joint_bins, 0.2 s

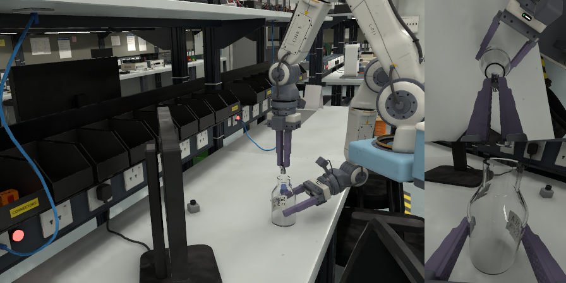R joints -52 78 97 144 70 3, 532 354 50, 5 96 -28, 100 -5 0, 69. L joints 33 19 136 0 26 90, 530 349 184, 0 0 -100, -84 -55 0, 9. Torso joints 739. Camera -384 855 532, 92 -30 -26, -32 -95 -4

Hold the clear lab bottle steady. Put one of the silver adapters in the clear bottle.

128 128 128 128 128 128 188 127 139 130 128 115 129 0 128
